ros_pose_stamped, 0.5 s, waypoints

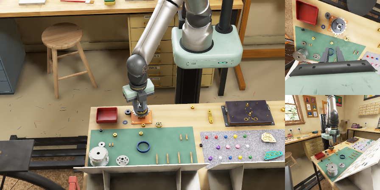R 495 -280 143, -1 0 -100, -36 93 0, 22. Base. Camera 1534 -255 1266, -70 -1 -71, 2 100 -3
pose: {position: {x: 0.4951, y: -0.2803, z: 0.1431}, orientation: {x: 0.184, y: -0.983, z: -0.002, w: 0.003}}
gripper: {position: 0.0221}
base: {forward: 0.0000, left: 0.0000, turn_left: 0.000}

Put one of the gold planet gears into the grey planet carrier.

pose: {position: {x: 0.5120, y: -0.2811, z: 0.0502}, orientation: {x: 0.295, y: -0.956, z: -0.002, w: 0.001}}
base: {forward: 0.0001, left: 0.0000, turn_left: 0.000}
